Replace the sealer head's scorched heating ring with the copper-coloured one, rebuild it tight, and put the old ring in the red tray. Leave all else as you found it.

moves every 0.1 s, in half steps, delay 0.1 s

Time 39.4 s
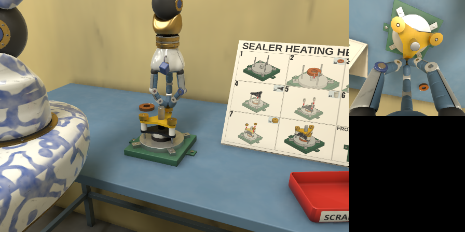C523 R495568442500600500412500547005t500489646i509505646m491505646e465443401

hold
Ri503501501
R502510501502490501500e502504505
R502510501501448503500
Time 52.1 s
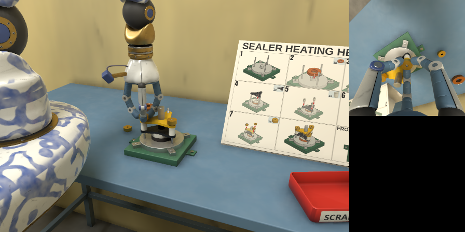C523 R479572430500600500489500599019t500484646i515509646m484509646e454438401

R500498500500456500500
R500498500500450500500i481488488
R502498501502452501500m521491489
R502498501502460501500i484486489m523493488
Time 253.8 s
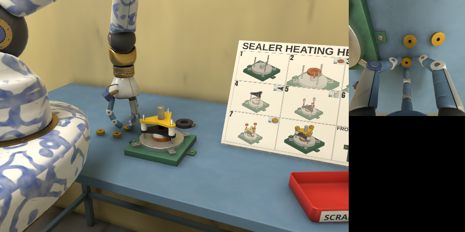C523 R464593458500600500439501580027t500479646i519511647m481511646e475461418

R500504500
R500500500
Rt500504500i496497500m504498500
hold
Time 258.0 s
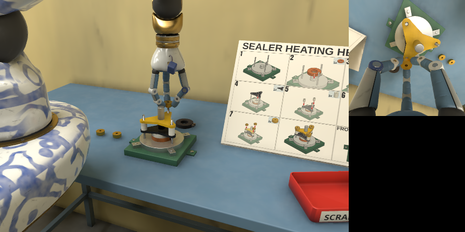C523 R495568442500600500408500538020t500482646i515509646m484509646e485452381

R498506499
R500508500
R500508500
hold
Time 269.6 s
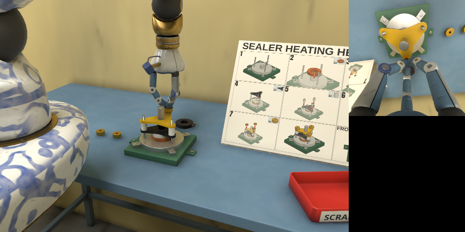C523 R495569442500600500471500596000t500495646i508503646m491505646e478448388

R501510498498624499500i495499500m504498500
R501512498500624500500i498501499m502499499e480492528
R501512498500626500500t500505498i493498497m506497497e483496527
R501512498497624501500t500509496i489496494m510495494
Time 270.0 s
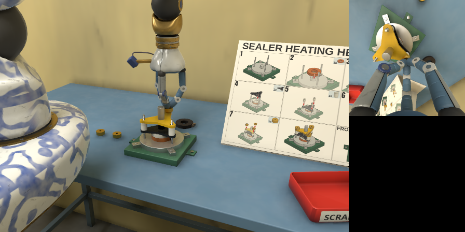C523 R495569442500600501547499588000t500494647i508503647m492505647e473445392

R501512498497624501500t500510495i486494493m512493493
R503512499498626499500
R503512497498626499500
R502512496498624499500
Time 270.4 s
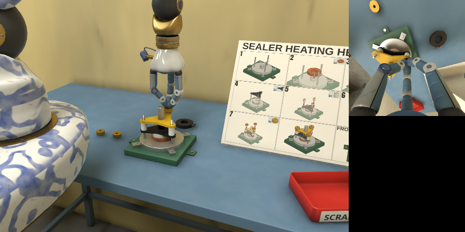C523 R495569442500600500600500507000t500495647i508503647m494505646e466443400

R502512496498626499500
R502512495498624499500e481502527
R501512494498590499500
R500512496498542499500
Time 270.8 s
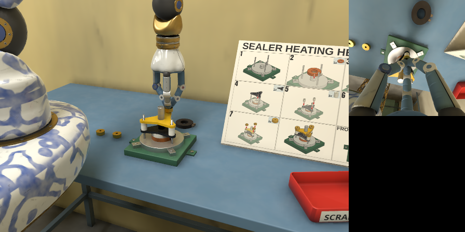C523 R495569442500600501575500434000t500495647i508503647m494504646e462442404

R500512496i487494493
hold
hold
R500504496
R500496496499500502500
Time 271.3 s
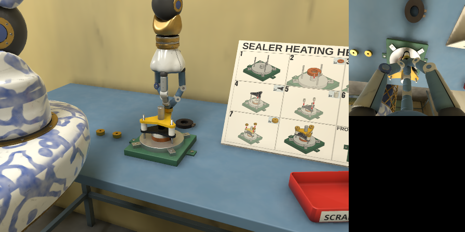C523 R495569442500600500572500430000t500495647i507503647m494504646e461442404

R500494496499466502500
R500494500500418500500
R502498501500388500500
R502500501500380500500
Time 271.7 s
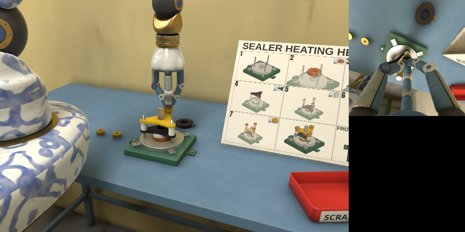C523 R495568442500600500596500473000t500495647i507504647m494504646e463442401

R500500500502378501500e529504471
R500500500502378501500
R500498500502378501500
R500500500500378500500t500508495i488494493m510494494
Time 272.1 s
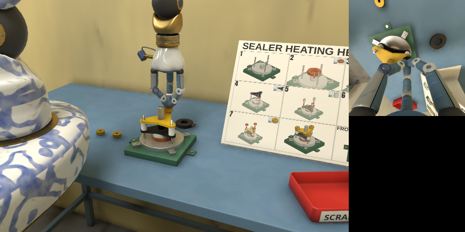C523 R495568442500600500581500559000t500495647i507504647m494504646e469443396

R500500500500380500500t500503498i495498497m503498498
R500500500499380502500e531514470
R500500500500380500500t500503498
R502500501502380501500t500503498
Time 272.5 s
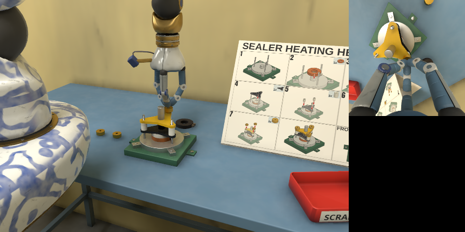C523 R496568442500600500504500600000t500494646i508504647m493505646e475445390

R500500500500380500500i495498498
R500500500500380500500
R500500500500378500500e536522468
R500500500500380500500t500503498
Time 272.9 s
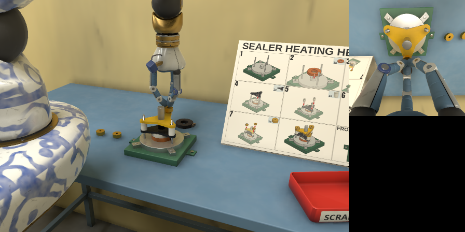C523 R495568442500600500424500566000t500494646i508504647m493505646e481449384

R500502500500380500500
R499502502500378500500i495499497
R499500502500378500500e535534467
R500500500502380501500
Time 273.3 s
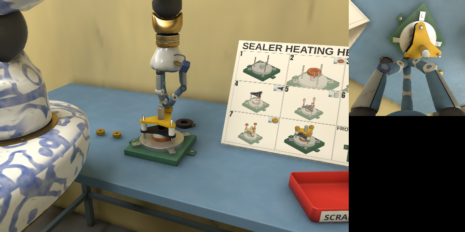C523 R495568442500600500402500482000t500494646i507504647m493505646e488455378

R500506500502414501500
R500514500500464500500t500502499
R500514500498528499500
R500508500500584500500t500503499i495498498
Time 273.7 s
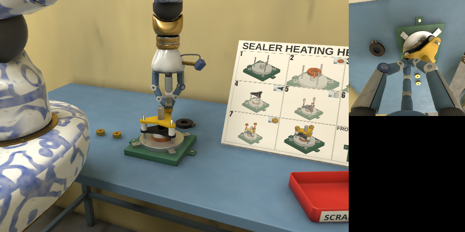C523 R496569442500600500411500454000t500494646i507504646m493505646e491458376

R500508500500614500500t500507497i491495496m508495496
R500508500500624500500t500509496i488494494m510494494
R500508500499624502500e475478530
R500508500499624502500m510493494e476482529
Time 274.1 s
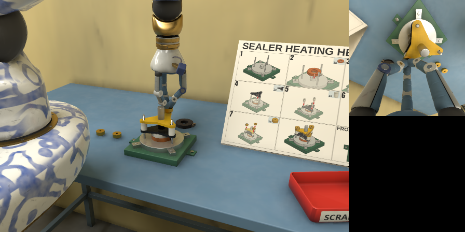C523 R496569442500600500407500537000t500495646i507504646m494505646e485452382

R500510500500624500500i488494494e474482532
R498510499498624499500t500509496i488493494e472482533
R500510500498624499500m510493494
R500510500500626500500
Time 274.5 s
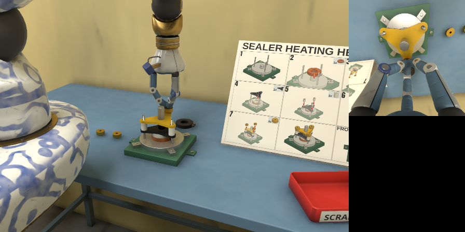C523 R495569442500600500471500596000t500495646i507504646m494505646e478447388

R500510500500626500500
R500510500500624500500
R502510501500624500500i488493493
R503510499500626500500e480496528
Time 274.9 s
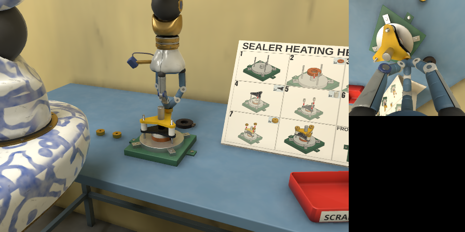C523 R495569442500600500556500583000t500495646i507504646m494505646e471444394

R503510499500626500500e481498527
R503510499498626499500e480498530
R503510499498624499500
R503510499498624499500
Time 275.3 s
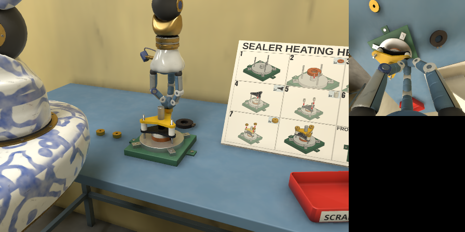C523 R495569442500600500600500507000t500495646i507504646m494505646e467443400

R502510496498624499500
R502510496498622499500
R502510496500590500500
R502510496500542500500
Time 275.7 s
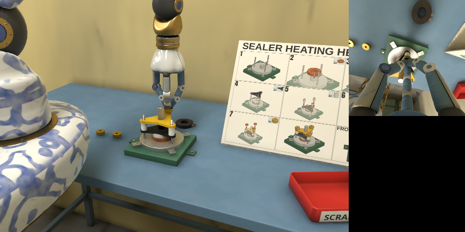C523 R495569442500600501575501433000t500495646i507504646m494505646e462443404

R502510496498512499500
hold
hold
R502504496
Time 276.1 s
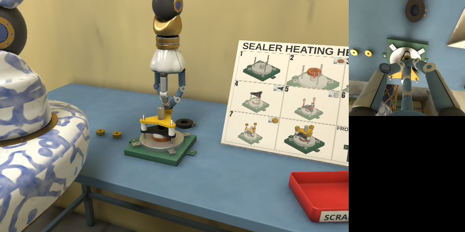C523 R495569442500600500572500430000t500495646i507504646m494505646e461443405

R502496496500500500500
R502494496500466500500
R500494500500418500500
R500498500500388500500e524502476
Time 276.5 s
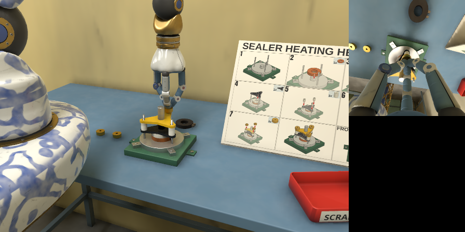C523 R495568441500600500589500453000t500495646i507504646m494505646e462442403

R502500501500382500500
R502500501502380501500
R499498502502378501500
R500498500500378500500
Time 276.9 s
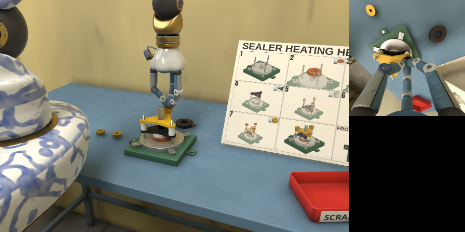C523 R495568442500600500592500540000t500495646i507504646m494505646e467443398

R500500500500380500500t500505498i493496497m505496497e530510472
R500502500499378502500t500503498i495497498m503497498
R500500500502378501500t500503498
R500500500502378501500t500503498i495497497m503497498
